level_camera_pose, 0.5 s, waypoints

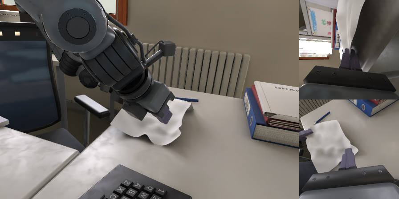R 48 210 449, 49 69 53, 73 0 -68, 0. L 16 272 712, 95 26 -18, -25 97 5, 6. Base. Camera 291, 3 36 93, 100 -7 0
R512553362549569553573500432000 L504568428595526482475597505006 B500500500

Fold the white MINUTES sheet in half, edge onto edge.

R514567366552564556573500432000 L504568428595526482475597505000
